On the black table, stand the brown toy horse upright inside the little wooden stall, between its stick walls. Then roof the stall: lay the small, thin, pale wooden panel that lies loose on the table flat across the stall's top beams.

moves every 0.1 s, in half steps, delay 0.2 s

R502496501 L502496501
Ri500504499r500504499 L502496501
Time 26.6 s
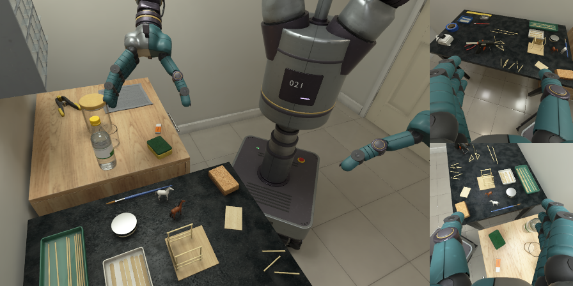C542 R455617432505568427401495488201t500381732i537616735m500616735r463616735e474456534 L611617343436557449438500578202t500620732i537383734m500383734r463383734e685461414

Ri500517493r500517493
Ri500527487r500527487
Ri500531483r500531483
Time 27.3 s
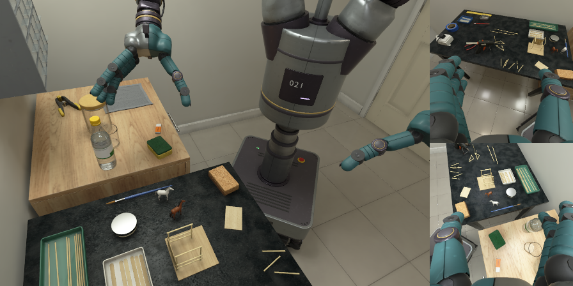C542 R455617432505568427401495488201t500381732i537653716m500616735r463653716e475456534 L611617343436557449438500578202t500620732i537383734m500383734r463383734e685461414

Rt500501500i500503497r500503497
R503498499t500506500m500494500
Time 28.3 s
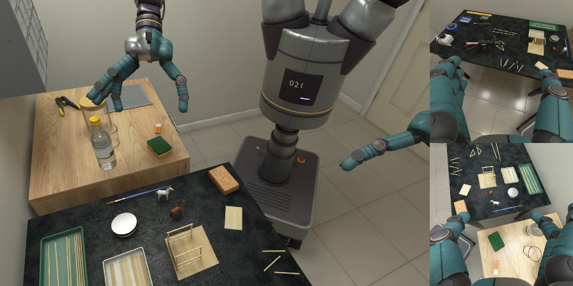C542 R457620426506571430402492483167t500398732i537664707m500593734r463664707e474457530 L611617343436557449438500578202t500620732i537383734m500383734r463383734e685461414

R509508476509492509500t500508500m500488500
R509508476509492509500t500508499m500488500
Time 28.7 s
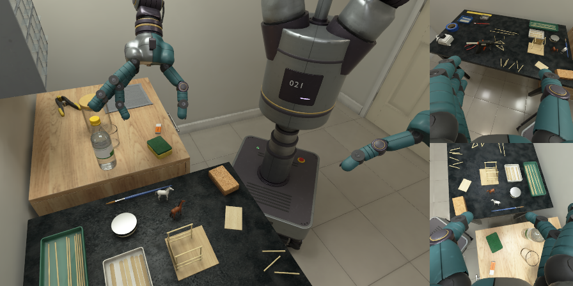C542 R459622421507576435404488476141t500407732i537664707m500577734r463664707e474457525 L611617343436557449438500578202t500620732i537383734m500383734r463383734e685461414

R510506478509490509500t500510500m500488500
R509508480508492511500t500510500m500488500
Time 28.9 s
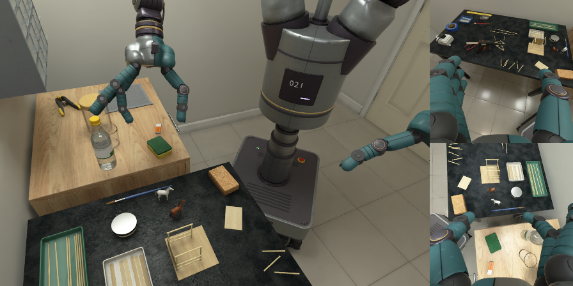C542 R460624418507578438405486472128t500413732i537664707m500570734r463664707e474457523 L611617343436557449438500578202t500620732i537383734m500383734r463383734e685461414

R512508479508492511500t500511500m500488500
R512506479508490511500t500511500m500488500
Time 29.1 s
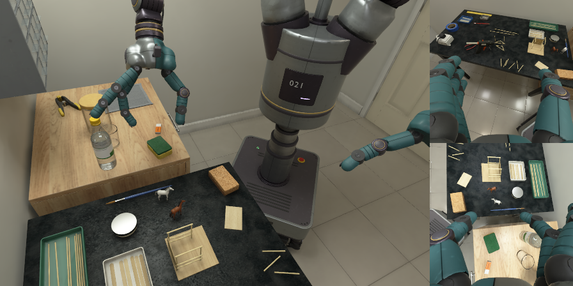C542 R461625416507580441407484468115t500419732i537664707m500562734r463664707e475457520 L611617343436557449438500578202t500620732i537383734m500383734r463383734e685461414

R507506479508490511500t500510500m500488500
R509508480507492510500t500511500m500488500
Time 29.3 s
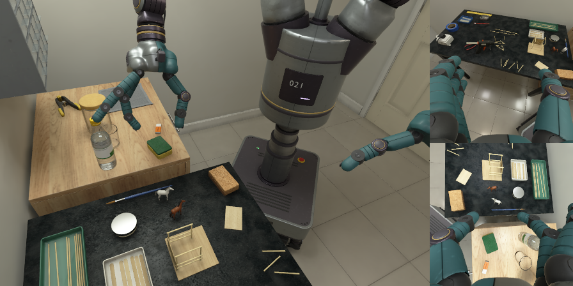C542 R462626414506582443408482465102t500425732i537664707m500555734r463664707e475458517 L611617343436557449438500578202t500620732i537383734m500383734r463383734e685461414

R509508480507492510500t500512500m500488500
R508508482508492511500t500512500m500488500
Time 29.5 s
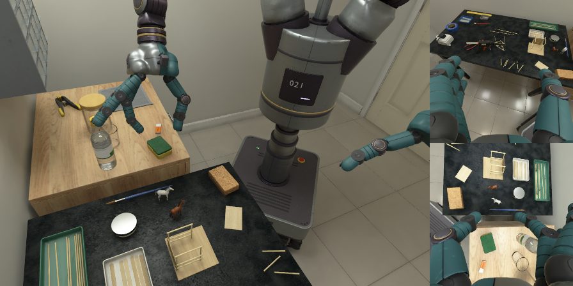C542 R463627411505584446410480460089t500431732i537664707m500548735r463664707e476458514 L611617343436557449438500578202t500620732i537383734m500383734r463383734e685461414

R509508480508490511500t500512500m500495500
R512508479507490510500t500512500m500495500
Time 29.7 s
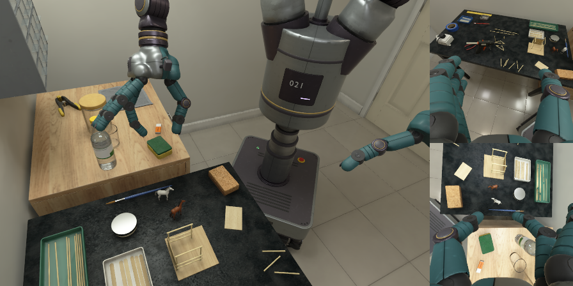C542 R464629409504585448412478457074t500438732i537664707m500540734r463664707e476458511 L611617343436557449438500578202t500620732i537383734m500383734r463383734e685461414

R509510480506492511500t500512500m500497500
R508512482506492511500t500512500m500497500
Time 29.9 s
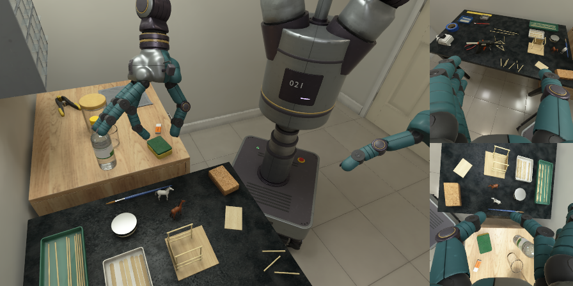C542 R464630407503587451415476453063t500445732i537664707m500536734r463664707e478458506 L611617343436557449438500578202t500620732i537383734m500383734r463383734e685461414

R510512483506490511500t500512500
R509510480506490511500t500502500
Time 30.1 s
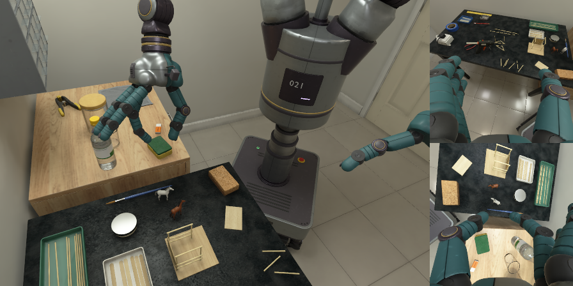C542 R465632405501588452417474450054t500452732i537664707m500534734r463664707e479459503 L611617343436557449438500578202t500620732i537383734m500383734r463383734e685461414

R511514481506492511500t500506498i500496503m500489497r500496503
R511516481506492511500t500503500i500501500m500499500r500501500
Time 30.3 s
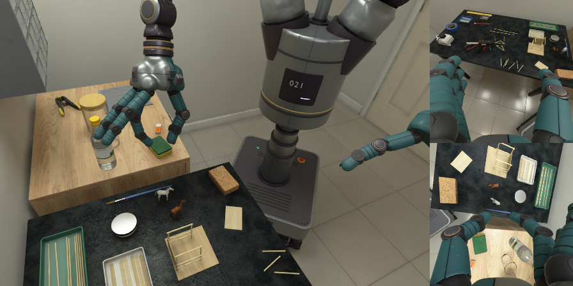C542 R466633403499589454420472446046t500458732i537664707m500533734r463664707e479460500 L611617343436557449438500578202t500620732i537383734m500383734r463383734e685461414

R508518482506492511500t500504501m500502501
R508520482506490511500t500503501
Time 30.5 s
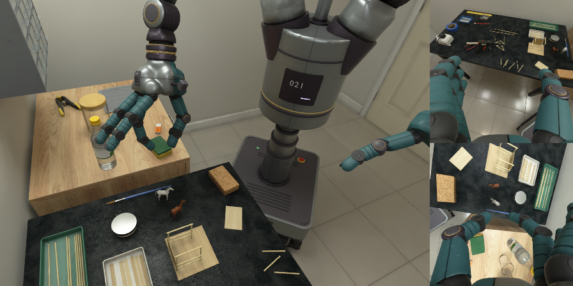C542 R467636401497590456423470443040t500460731i537662708m500528733r463662708e480461496 L611617343436557449438500578202t500620732i537383734m500383734r463383734e685461414

R510526483504490511500t500503499i500499501m500497499r500499501
R509528486503492512500t500503500i500499500m500501500r500499500
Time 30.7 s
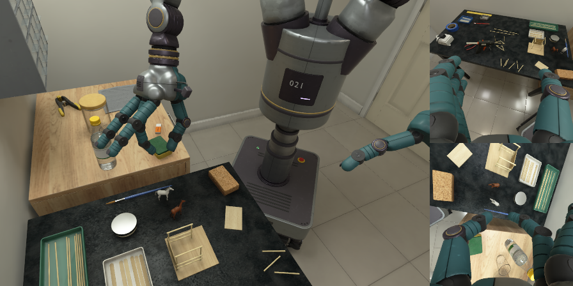C542 R468638399495591458426468440041t500462732i537664706m500531734r463664706e480462493 L611617343436557449438500578202t500620732i537383734m500383734r463383734e685461414

R504530491504494511500t500502500
R504526491501494507500i500501499r500501499
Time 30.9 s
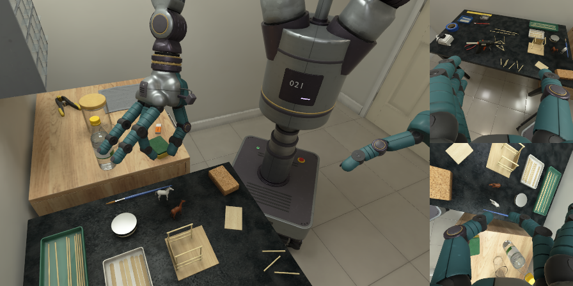C542 R469641397493591459430467437038t500463732i537664707m500530734r463664707e480465490 L611617343436557449438500578202t500620732i537383734m500383734r463383734e685461414

R506524492500496504500
R504522495
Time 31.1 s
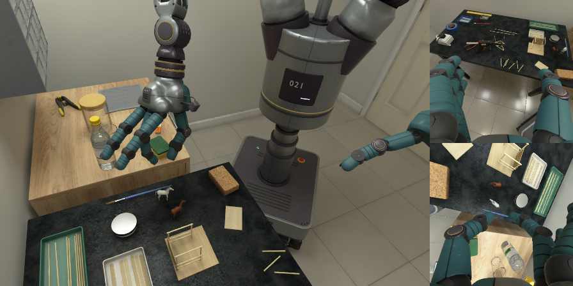C542 R469644396491591461433465435039t500465732i537663707m500532734r463663707e478468489 L611617343436557449438500578202t500620732i537383734m500383734r463383734e685461414

R502518496
R501514498
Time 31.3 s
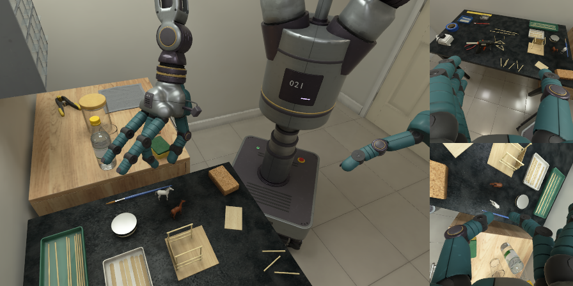C542 R470647395490591461434464434039t500465732i537664706m500532734r463664706e476471488 L611617343436557449438500578202t500620732i537383734m500383734r463383734e685461414

R503510499
R503504499
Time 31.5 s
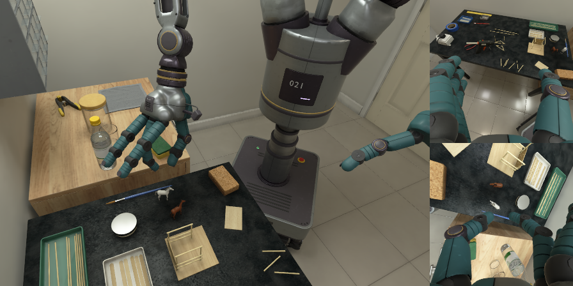C542 R469649394490591461434464434039t500465732i537664706m500532734r463664706e474474487 L611617343436557449438500578202t500620732i537383734m500383734r463383734e685461414

R501500503
hold
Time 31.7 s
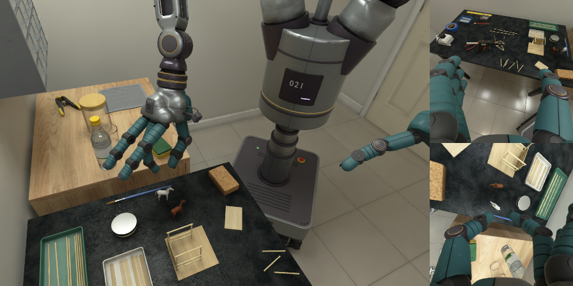C542 R470651394490591461434464434039t500465732i537664706m500532734r463664706e473476487 L611617343436557449438500578202t500620732i537383734m500383734r463383734e685461414

hold
hold
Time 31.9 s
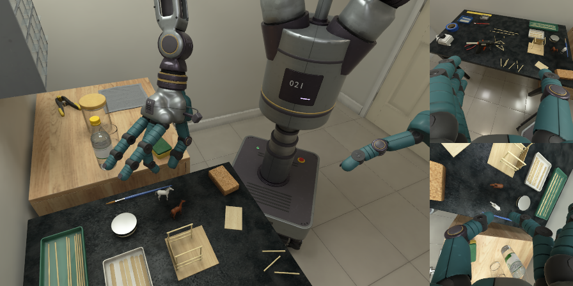C542 R470651394490591461434464434039t500465732i537664706m500532734r463664706e473476487 L611617343436557449438500578202t500620732i537383734m500383734r463383734e685461414

hold
R502496501
R503494504
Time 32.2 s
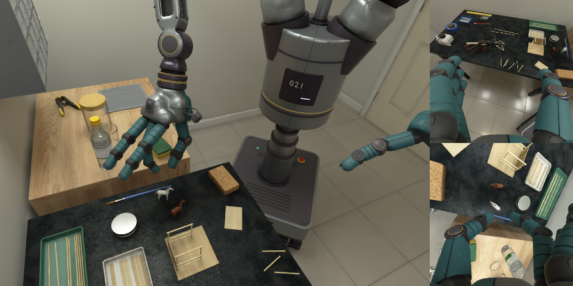C542 R470651394490591460434464434039t500465732i537664706m500532734r463664706e473476487 L611617343436557449438500578202t500620732i537383734m500383734r463383734e685461414

hold
hold
hold
